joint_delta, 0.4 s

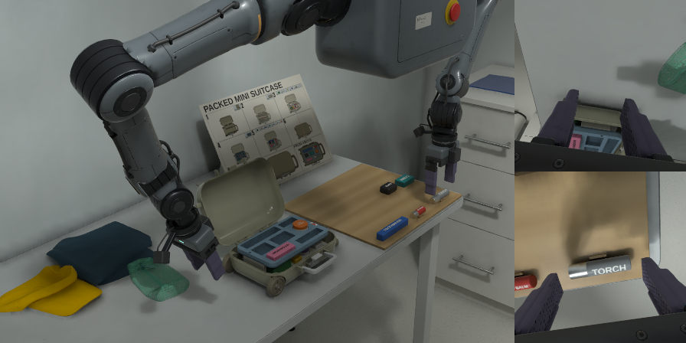R joints 45 78 -125 106 -12 -24 -80, 124 -450 56, 0 0 -100, 2 -100 0, 93. L joints 33 79 -95 113 -26 -8 18, 208 329 117, 1 -37 -93, 100 3 0, 50. Torso joints 589. Base. Camera -732 1076 877, 66 -63 -41, -70 -71 -4

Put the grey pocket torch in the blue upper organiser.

R475464498457532513506479 B500500500
